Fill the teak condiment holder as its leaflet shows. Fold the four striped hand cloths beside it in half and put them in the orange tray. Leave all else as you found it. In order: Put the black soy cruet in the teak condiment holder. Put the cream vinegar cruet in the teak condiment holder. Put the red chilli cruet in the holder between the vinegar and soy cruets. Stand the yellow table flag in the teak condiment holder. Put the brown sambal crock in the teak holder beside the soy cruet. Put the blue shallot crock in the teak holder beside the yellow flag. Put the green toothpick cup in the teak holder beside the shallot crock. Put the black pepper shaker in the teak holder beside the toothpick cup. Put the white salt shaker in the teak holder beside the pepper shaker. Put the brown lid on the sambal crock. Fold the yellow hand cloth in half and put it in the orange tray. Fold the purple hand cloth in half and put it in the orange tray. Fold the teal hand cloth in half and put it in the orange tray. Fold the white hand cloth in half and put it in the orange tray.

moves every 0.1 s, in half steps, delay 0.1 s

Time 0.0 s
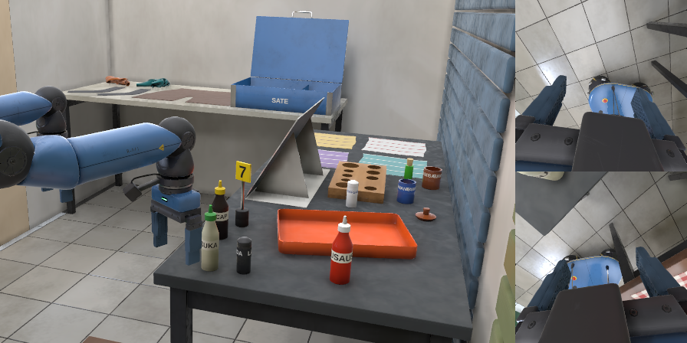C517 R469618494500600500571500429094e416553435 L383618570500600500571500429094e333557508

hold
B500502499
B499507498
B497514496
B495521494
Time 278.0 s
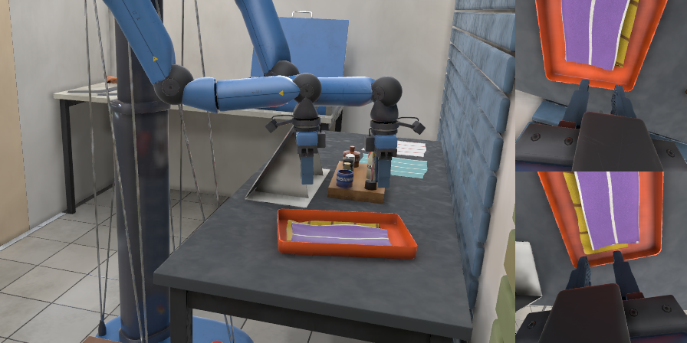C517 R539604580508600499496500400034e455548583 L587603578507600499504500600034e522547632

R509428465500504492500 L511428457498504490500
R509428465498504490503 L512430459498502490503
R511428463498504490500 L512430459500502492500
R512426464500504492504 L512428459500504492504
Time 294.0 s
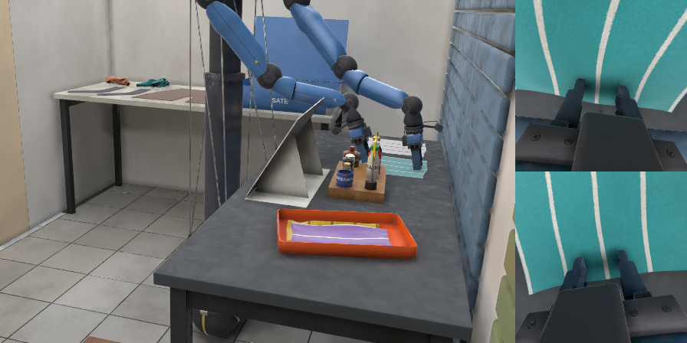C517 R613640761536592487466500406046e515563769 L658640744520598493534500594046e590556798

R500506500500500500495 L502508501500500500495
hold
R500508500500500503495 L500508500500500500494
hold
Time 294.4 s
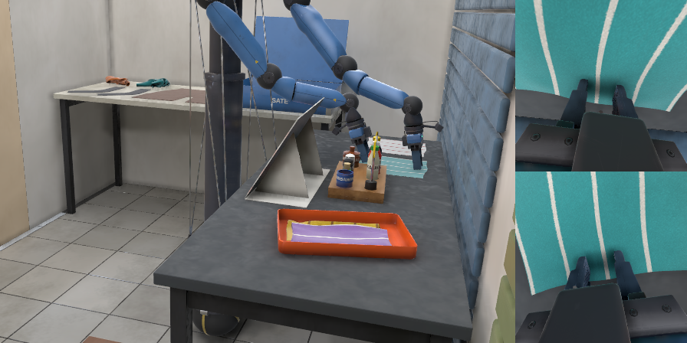C517 R613640761536592487466500406037e515563769 L658640744520598493534500594037e590556798

R500506500500500500495 L500508500500500500495
hold
R500506497500500500495 L500508500500500500495
hold
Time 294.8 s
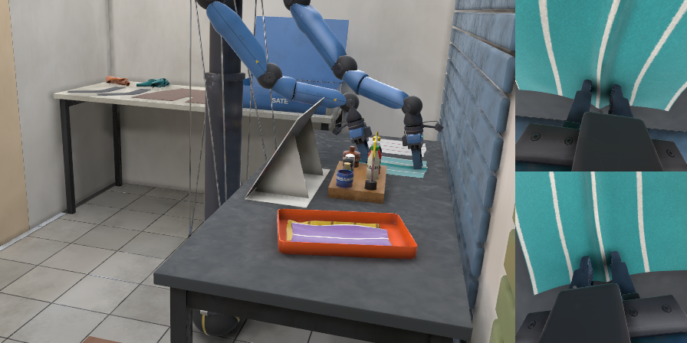C517 R613640761536592487466500406028e516563770 L658640744520598493534500594028e590556798

R498508499
hold
R498508499500500503495 L500508500500500503494
hold
R498508499500500500494 L500508500500500500495
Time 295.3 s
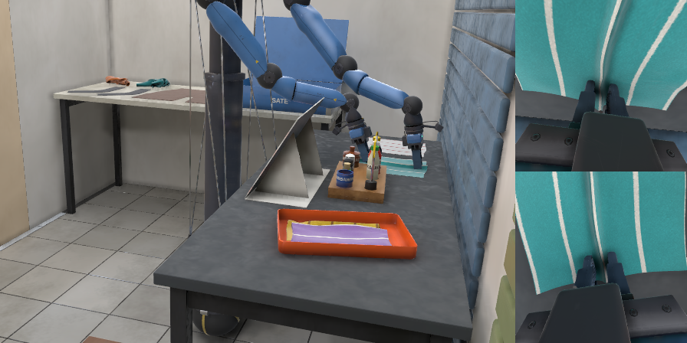C517 R613640761536592487466500406020e516563769 L658640744520598493534500594019e591555797

hold
R498508499499500502493 L500508500500500500493
hold
hold
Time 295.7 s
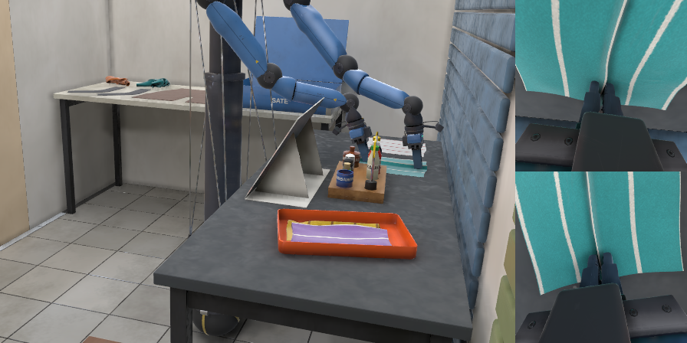C517 R613640761536592487466500406006e516563770 L658640744520598493534500594007e591555797

R500510500
L499508502500500500495
R498508499
L502510501
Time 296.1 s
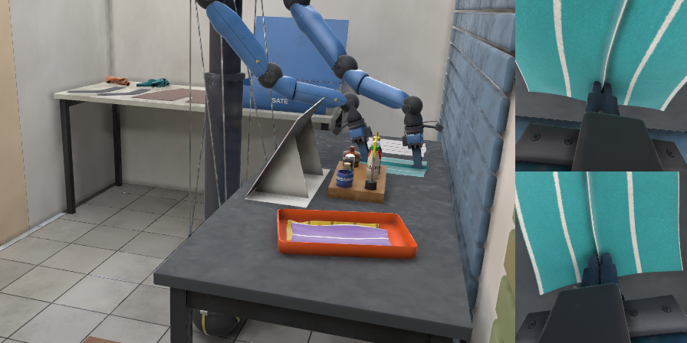C517 R613640761536592486466499406006e516563770 L658640744520598493534500594002e590556797

hold
hold
R500508500502500501500
hold
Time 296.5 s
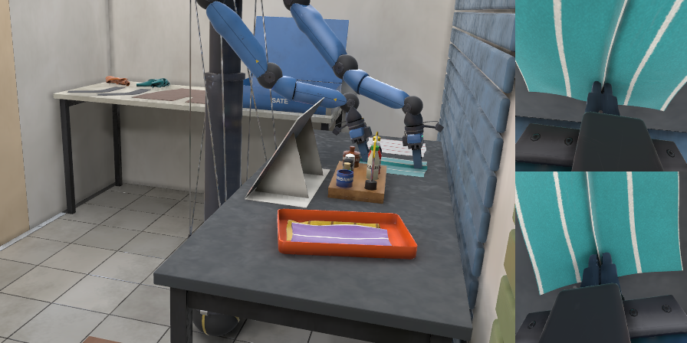C517 R613640761536592487466500406006e516563770 L658640744520598493534500594002e591555797

hold
R500510500 L500508503
hold
R498508499 L502510501
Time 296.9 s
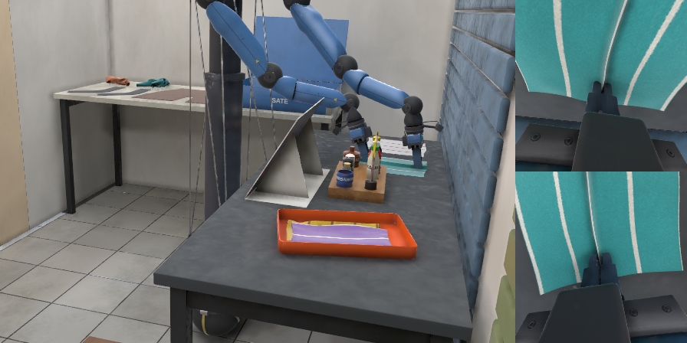C517 R613640761536593487466500406006e516563769 L658640744520598493534500594002e591556797

hold
R500508500500500500495
hold
R500510500
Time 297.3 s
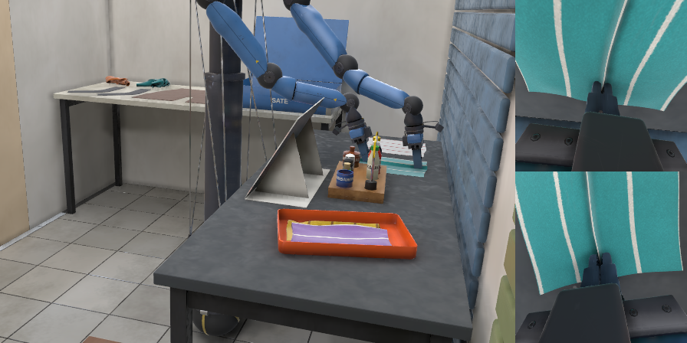C517 R613640761536592487466500406006e516563769 L658640744519598493534500594002e591555797

L500508503
hold
R500508500 L502510501
hold
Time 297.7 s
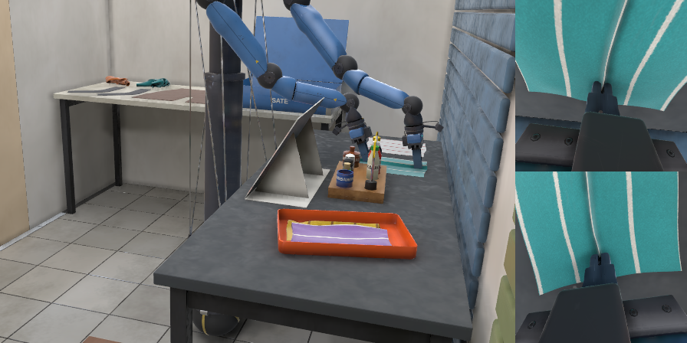C517 R613640760536592487465500406003e516563769 L658640744520598493534500594002e590556798

hold
hold
R500500500e500490500 L502502501e499494502
R500486500e500476500 L500488503e499478502
R500466500e500462500 L502468501e499464502
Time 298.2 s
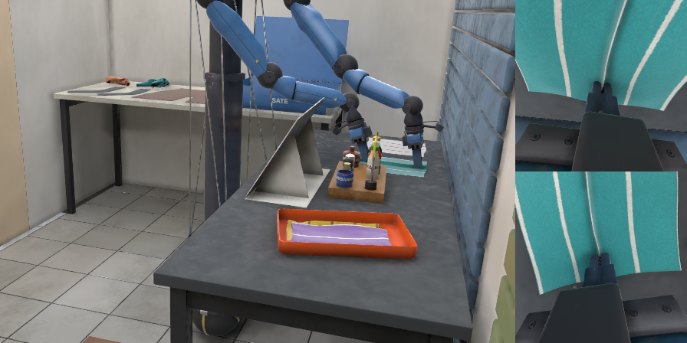C517 R613639760536592487466500406003e516563769 L658640744519598493534500594002e591555797

R499450502e498458499 L500450500e497462503
R496448502e497460500 L497446500e496464505
R496454502e498460499 L496452502e497464503
R500458500e500458500 L500456500e499460502
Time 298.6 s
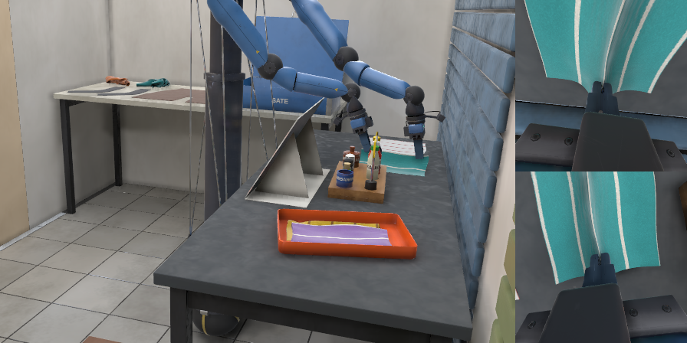C517 R613629761536592487466500406003e515554769 L658630744520598493534500594002e590547798

R501462498e503458500 L501462498e501458498
R500462500e501460498 L501462498e500460500
R500462500e500460500 L500462500e500460500
R499464502e503458500 L499464502e501458498
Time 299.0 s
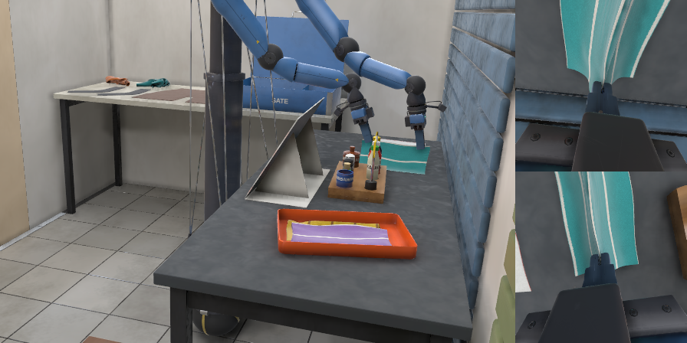C517 R613620760536593487466500406003e515545769 L658621744520598493534500594002e590538798

R499472502e506456500 L499472502e507454495
Re506474500 Le505472497
L500498500
hold
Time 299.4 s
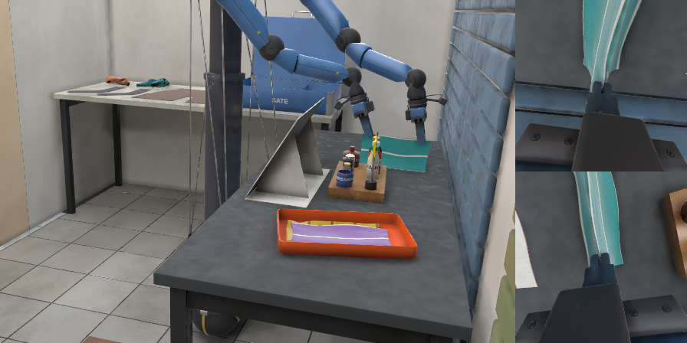C517 R613616761536593487466500406003e516537770 L658616744520598493534500594002e591529797

hold
R498498499
hold
hold
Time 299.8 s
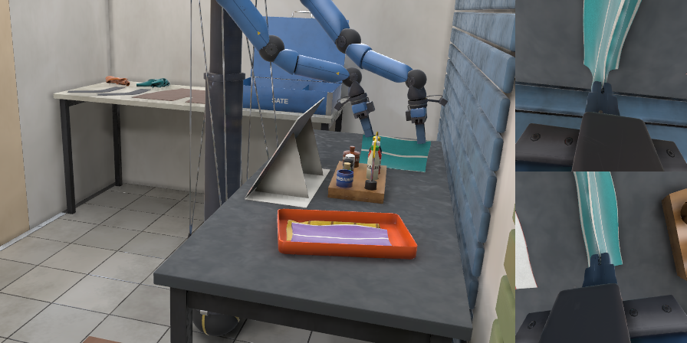C517 R613616760536593487466500406003e516538769 L658616744519598493534500594002e591530797

hold
R499490502500498503500 L499488502
R496480502 L496476502
R493468502 L493466502
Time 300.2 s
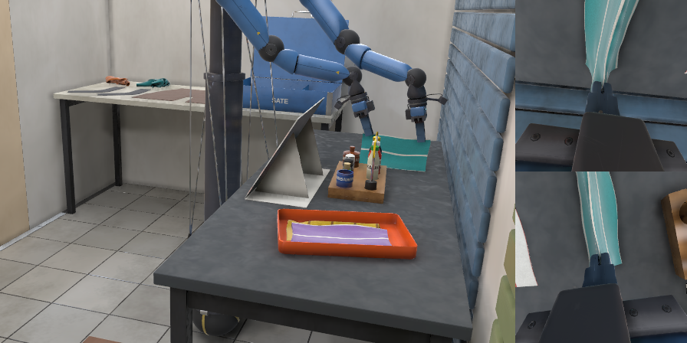C517 R613614761535593487466500406003e516538769 L658615744520598493534500594002e590531798

R490460502 L492458504
R486458501500498500500 L486456504
R480462499500496500500 L481460504500498500500
R473464498500494500500 L475464508500494500500
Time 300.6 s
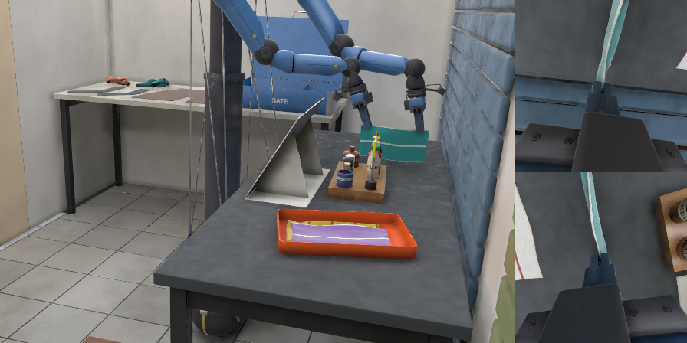C517 R610606761535593488467500405003e511541769 L656606745520598493534500594002e586536801

R463464497500494500500 L468466510500492500500
R457466498500492500500 L463468510500492500500
R457468498500492500500 L460466511500492500500
R457468498500492500500 L460466511502492501500
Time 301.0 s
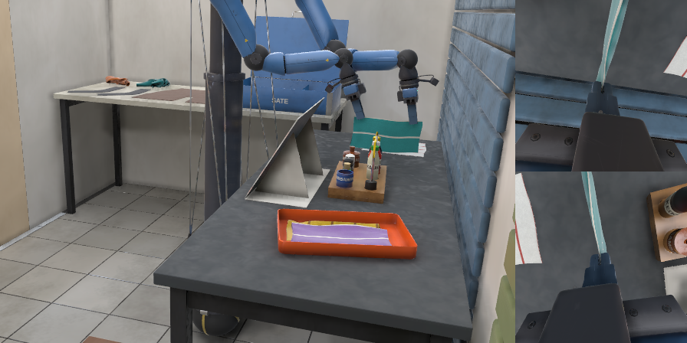C517 R602598760536593490473500404003e502546769 L648598747520598494528500596002e579542805

R460470498500492500500 L463470510502492501500
R471478497 L474478506500494500500
R483486499499498502500 L483488504
R493494499499498502500 L493494502
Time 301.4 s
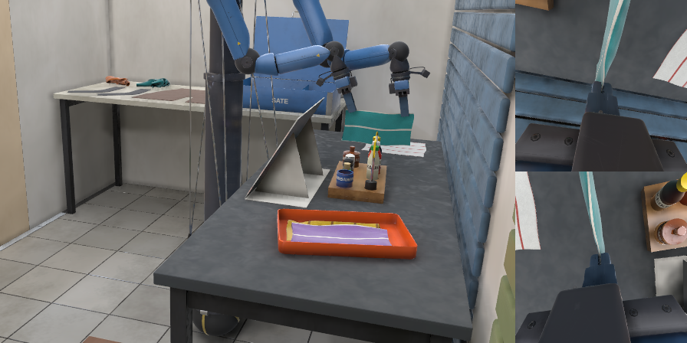C517 R595592760537593491477500403003e495550769 L641592749521598495523500597002e574545808

hold
R500500500
hold
hold
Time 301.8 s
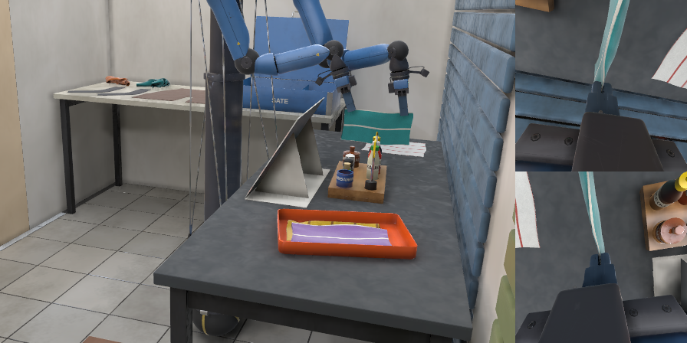C517 R594592760536593491478500403003e494550769 L641592749520598495523500597002e573546808

hold
R499498502
hold
L499498502
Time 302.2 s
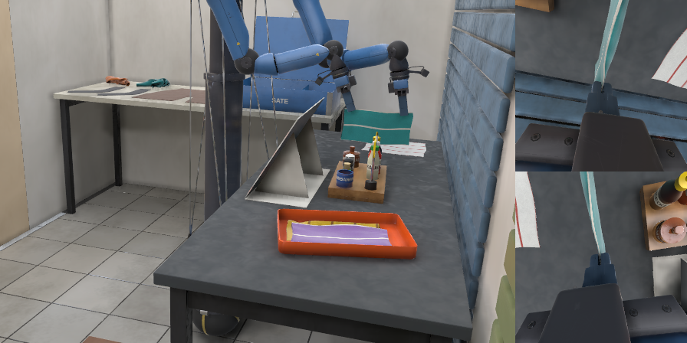C517 R594591760536593491478500403003e494550769 L641592749520598495523500597002e573546808

hold
hold
L498500499
hold
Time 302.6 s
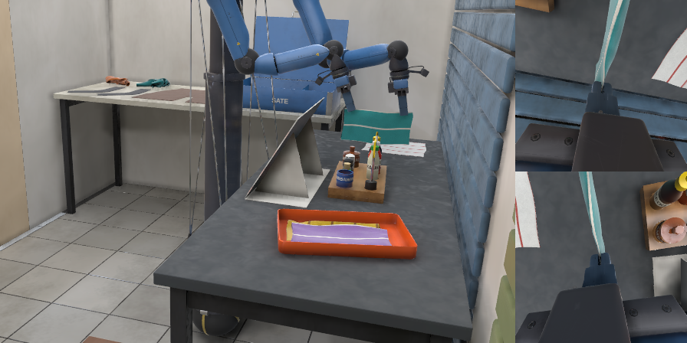C517 R594592760536593491478500403003e494550769 L641592749520598495523500597002e573546809

hold
hold
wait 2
B498498500
B493494500
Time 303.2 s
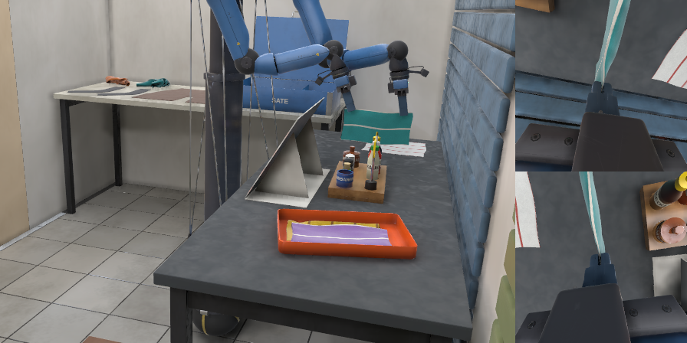C517 R594592760536593491478500403003e494550769 L640592749520598495523500597002e573546808

B487490500
B481487501
B476483501
B472479501
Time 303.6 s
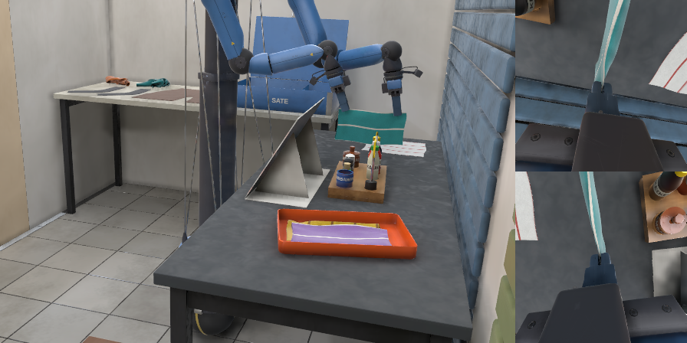C517 R587592761536593492478500403003e488550770 L633592751520598495523500597002e567546810

B468476501
B464474501
B461471501
B459469501
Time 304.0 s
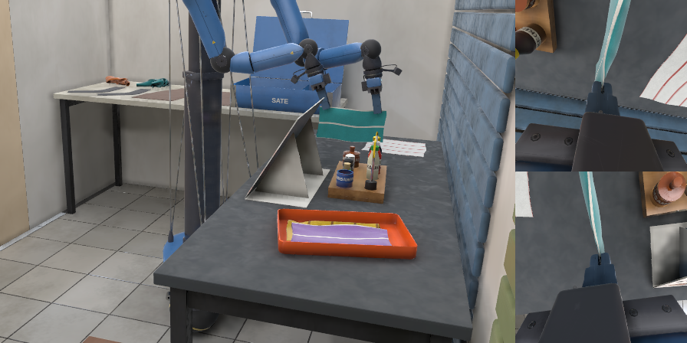C517 R569592766536593491478500402003e471550774 L615592756520598495523500597002e550546814

B456467501
B453465501
B452464502
B451463502
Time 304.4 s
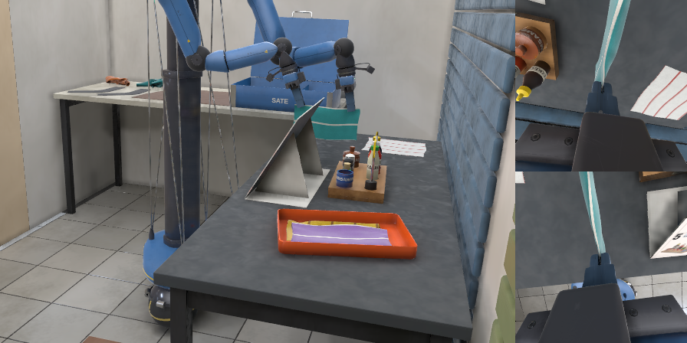C517 R544592772536593492478500402003e447550780 L591592762520598495523500597002e526546820

B451463501
B451464501
B452465502
B453465502
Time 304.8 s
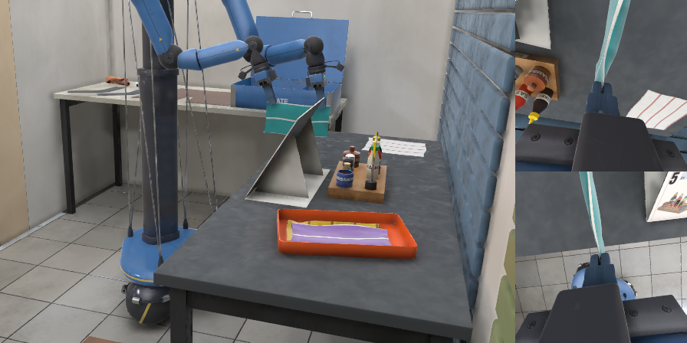C517 R517591779536593492479500402003e421550786 L564592768521598495522500597002e499546826

B455466501
B458469501
B461471501
B465474501
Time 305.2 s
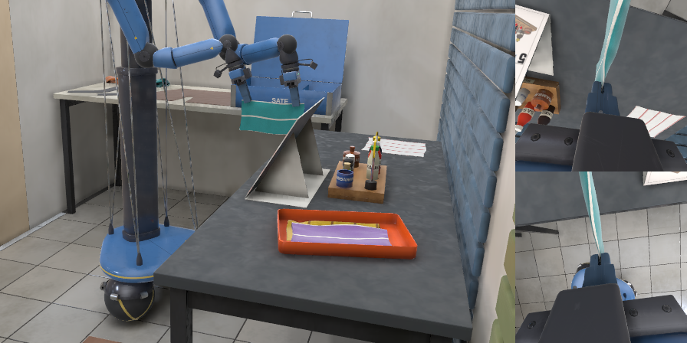C517 R493591784536593492479500402003e396550791 L540592775521598495522500598002e474546832

B468476501
B472480501
B477483501
B483487500
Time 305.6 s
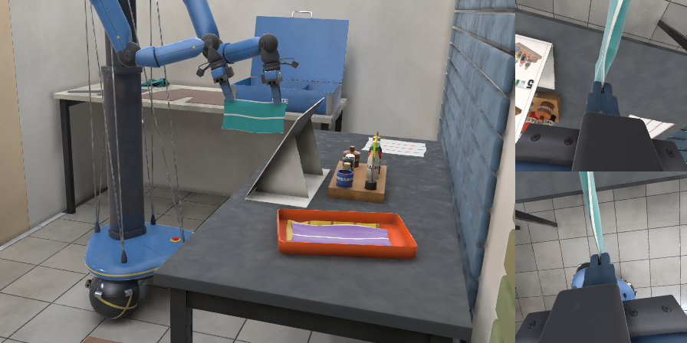C517 R477591788537593492480500402003e379550795 L524592779521598495522500598002e457546836

B487490500
B492494500
hold
B502498500
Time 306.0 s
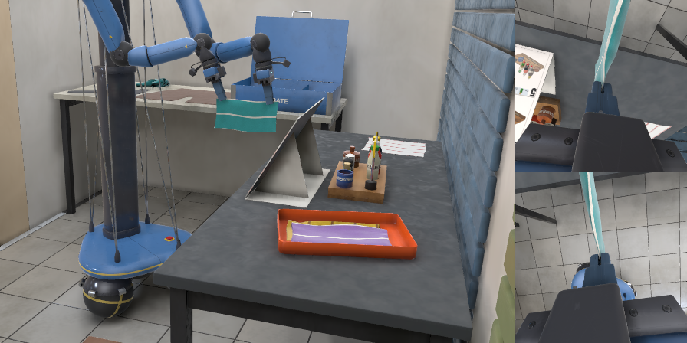C517 R471591790537593492480500402003e371550796 L517591780521598495521500598002e449546838

B505494500
B507489501
B510485501
B513480500
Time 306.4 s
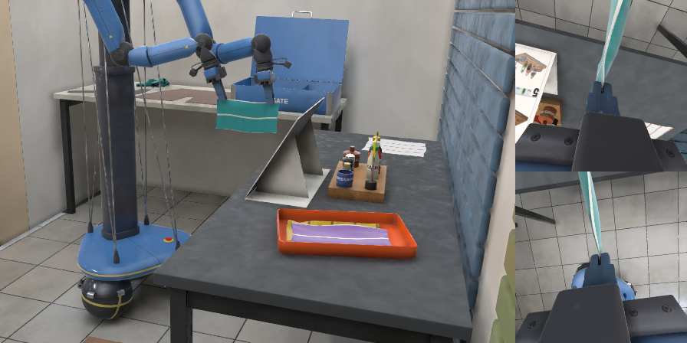C517 R471592786536593492480499402003e371550793 L518592777520598495521500598002e449546835

B516476500
B518473501
B521471501
B523467501
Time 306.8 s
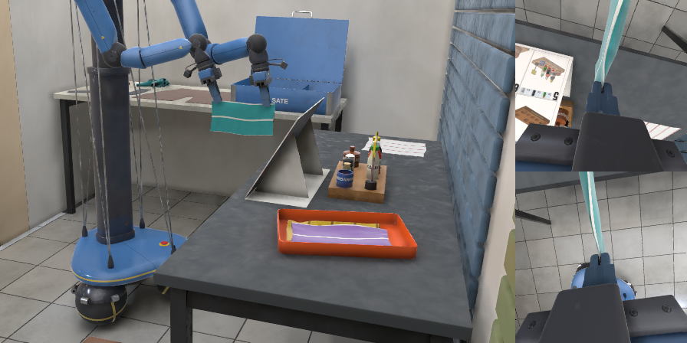C517 R467591773536593492480500402003e368550782 L514592763521598495521500598002e446546823

B526464501
B528461502
B529458501
B531455501
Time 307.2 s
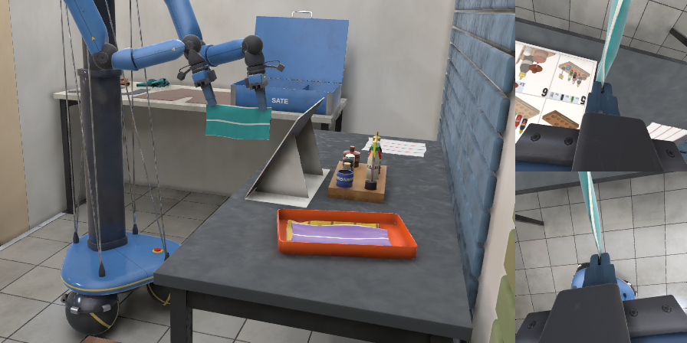C517 R463591754536593492480499402003e364550763 L510592745520598495521500598002e441546804

B533454501
B534452502
B535450502
B535449502
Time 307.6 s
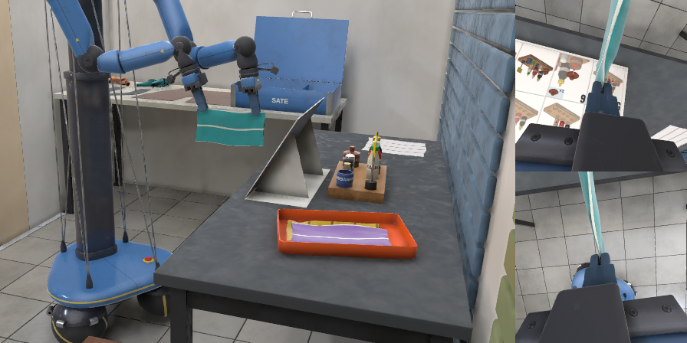C517 R457591729536593492481500402003e358550738 L504592720521598496520500598002e436546780

B536449501
B536448501
B537448502
B537448502
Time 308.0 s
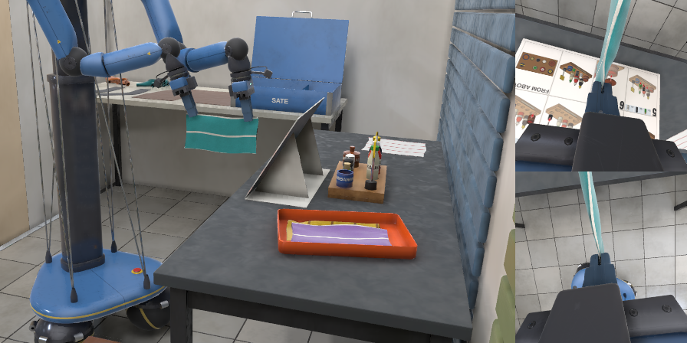C517 R451591702536593493481500402003e352550711 L498592693521598496520500598002e429546753

B536449501
B535449501
B535450502
B534452502
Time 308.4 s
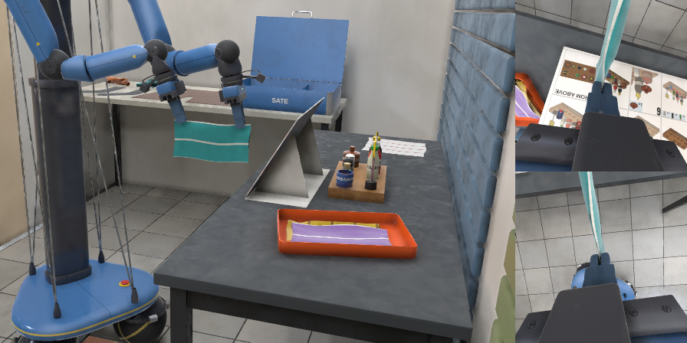C517 R446592675536593493482500402003e346550683 L493592666521598496519500598002e423546726

B532454501
B531456501
B530458501
B528461501
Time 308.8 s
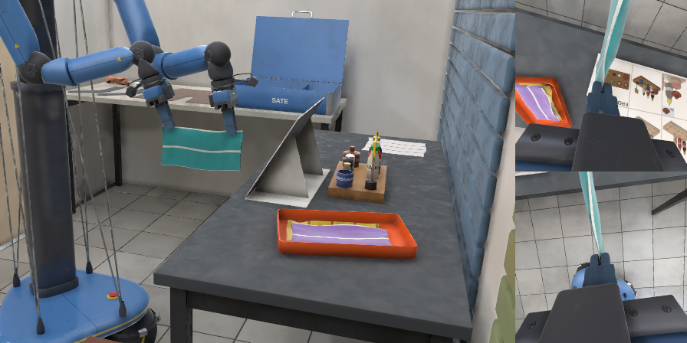C517 R441591651537593493482500402003e341550658 L487592642521598496519500598002e418546702

B525464501
B523467501
B520470501
B518474501
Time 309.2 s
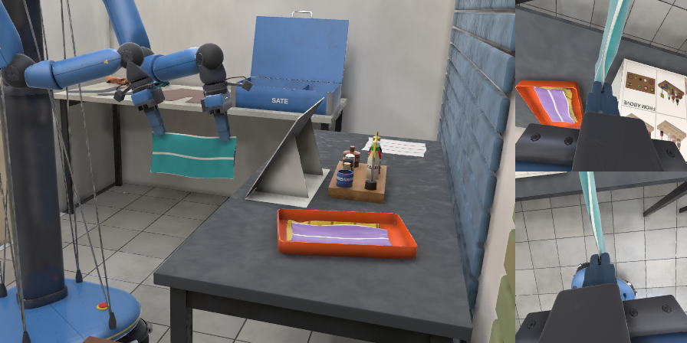C517 R437592632537593493482500402003e337550639 L484592624521598496519500598002e414546682

B516478501
B513482501
B510486500
B507490500
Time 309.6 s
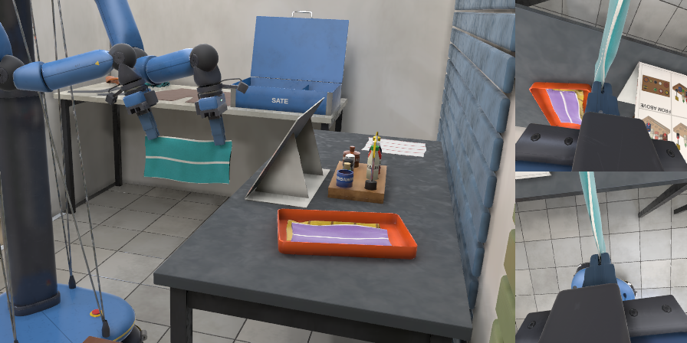C517 R435592621537593493483500402003e335550626 L482592613521598496518500598002e411546670

B504494500
hold
B502501500
B505502500
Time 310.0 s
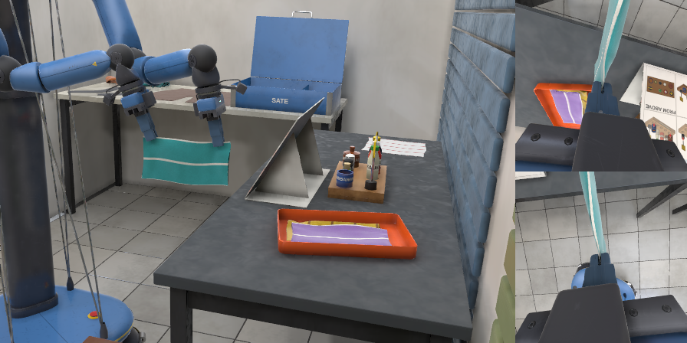C517 R434592619537593493483500402003e334550623 L481592611521598496518500598002e410546667

B509504501
B512506501
B515508500
B518509500
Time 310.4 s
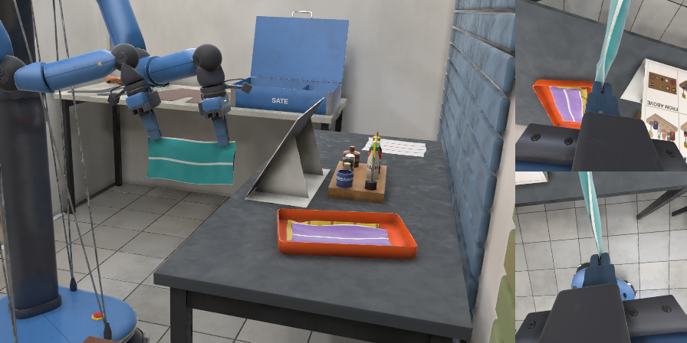C517 R438591618537593493483500402003e337550622 L485592610521598496518500598002e414546666

B520510501
B522511501
B525513501
B528514501
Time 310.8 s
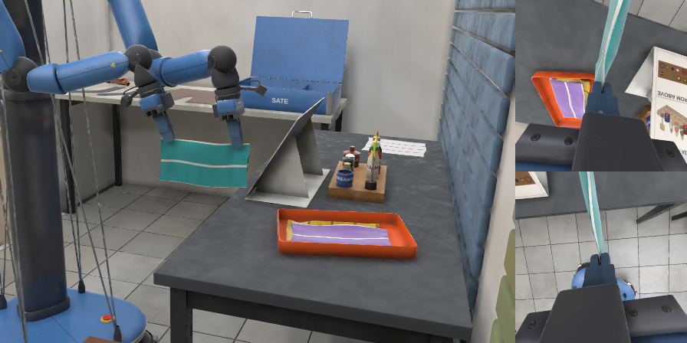C517 R448591614537593493483500401003e347550618 L495592606521598496518500598002e423546662

B529515501
B531516501
B533517501
B534517501
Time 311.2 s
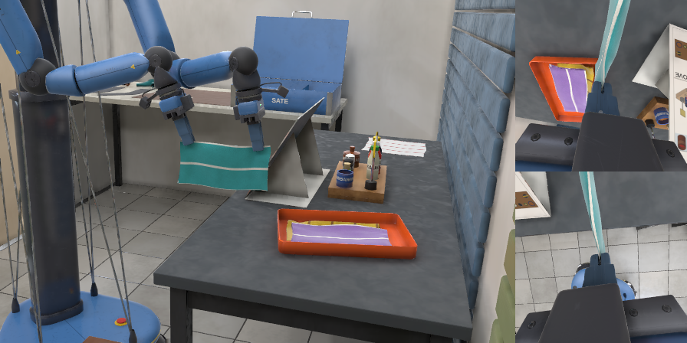C517 R463591610537593493483500401003e361550614 L510592602521598496518500598002e437546658

B534518501
B535518501
B536518501
B536518501
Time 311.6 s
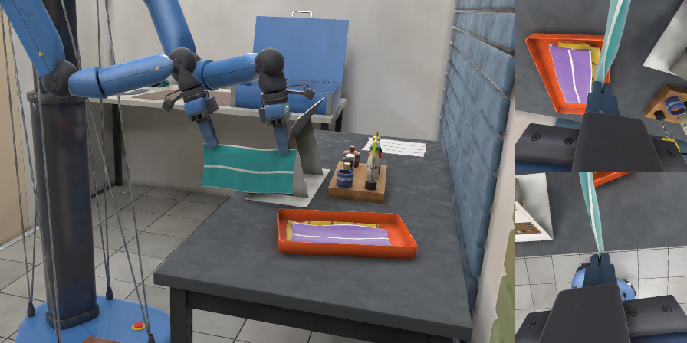C517 R480591604537593493484500401003e377550608 L527592597521598496518500598002e454546652

B535519501
B534518502
B534518502
B533517501
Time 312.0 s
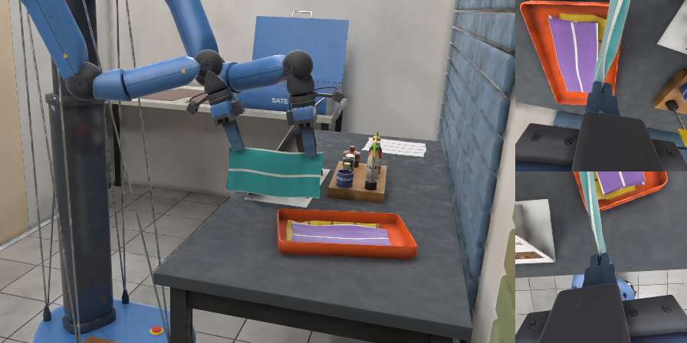C517 R497592599537593494484500401003e394550602 L544592591521598496517500599002e471546647

B532516501
B530515501
B528515501
B526514500
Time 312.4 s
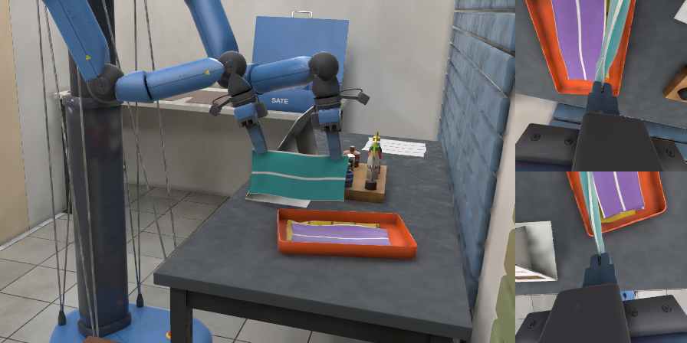C517 R512592594537593494484500401003e410550597 L559592587521598496517500599002e486546642

B524512501
B521510501
B518509501
B516508500
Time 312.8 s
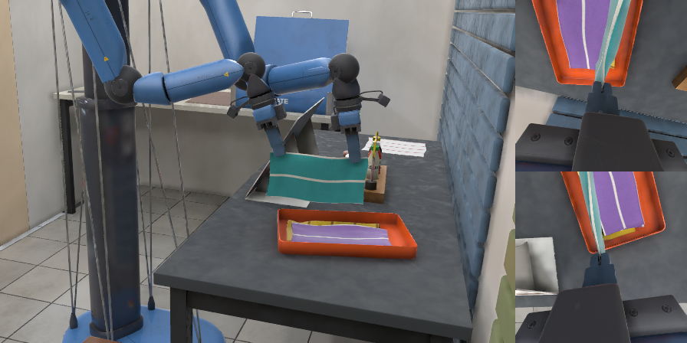C517 R523592591536593494485500401003e421550593 L570592584521598496517500599002e497546638

B513507500
B509505500
B506503501
B503502500
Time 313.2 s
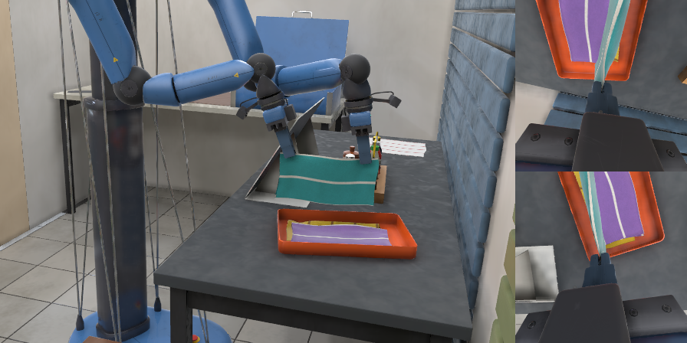C517 R529592589536593494485500401003e428550591 L576592582521598497516500599002e504546636

hold
hold
hold
hold
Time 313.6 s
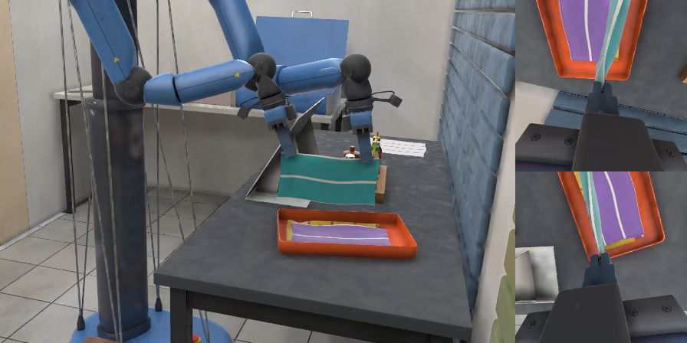C517 R529591589537593494485500401003e429550591 L576592582521598496516500599002e504546636

hold
hold
hold
hold
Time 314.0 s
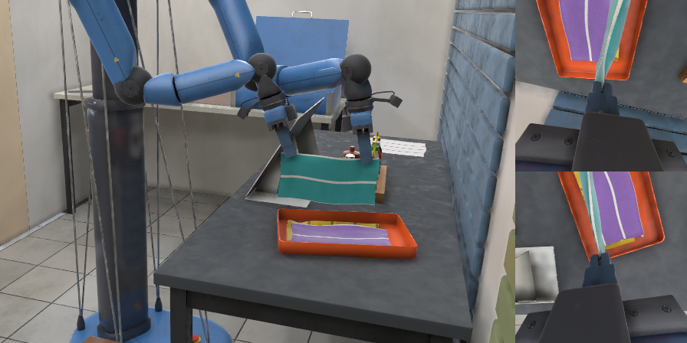C517 R529592589537593494485500401003e429550591 L576592582521598496516500599002e504546636

hold
hold
hold
B502498502
